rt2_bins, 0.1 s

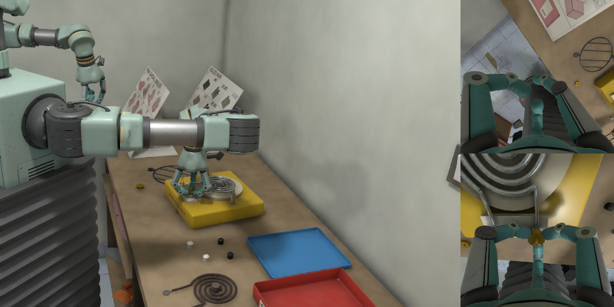R 439 -268 80, 0 0 -100, -88 -47 0, 20, tips 0 -19 132, 14 9 131, -14 10 132. L 536 215 240, 26 0 -97, 68 -71 18, 10, tips 0 -1 147, 16 -9 108, -17 -9 108. Base. Camera -585 -945 756, 81 44 -40, 50 -86 8

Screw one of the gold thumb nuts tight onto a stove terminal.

0 128 128 128 128 129 83 246 128 128 128 128 128 128 128 128 128 128 128 128 128 128 128 237 128 128 128 128 128 128 128 128 128 128 128 128
